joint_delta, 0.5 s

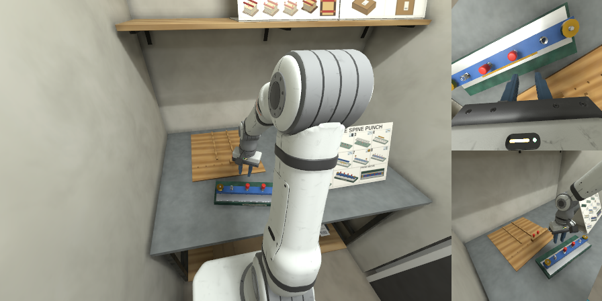R joints 5 14 125 0 43 27, 459 -31 131, -2 0 -100, 52 86 -1, 30. Torso joints 434. Base. Camera 5 136 692, 73 -13 -67, -17 -98 0

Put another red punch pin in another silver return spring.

R480651280500563520500 B500500500
